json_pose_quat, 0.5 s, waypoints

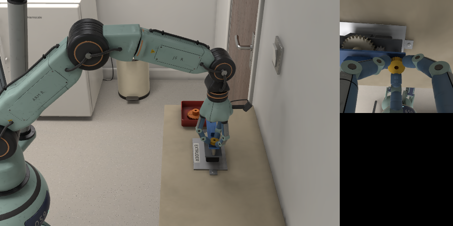R 537 217 105, 0 0 -100, -23 -97 0, 20, tips 0 -18 146, 15 10 146, -16 9 146. Base. Camera 657 -823 890, -20 81 -55, 97 24 0
{"arm": {"position": [0.537, 0.217, 0.105], "rotation": [0.001, -0.993, 0.116, -0.001], "gripper": 0.020, "thumb": [0.000, -0.018, 0.146], "index": [0.015, 0.010, 0.146], "middle": [-0.016, 0.009, 0.146]}, "base": [0.000, 0.000, 0.000]}

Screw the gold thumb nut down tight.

{"arm": {"position": [0.538, 0.217, 0.106], "rotation": [0.002, -0.964, 0.267, 0.000], "gripper": 0.029, "thumb": [0.000, -0.023, 0.146], "index": [0.020, 0.012, 0.146], "middle": [-0.020, 0.012, 0.146]}}
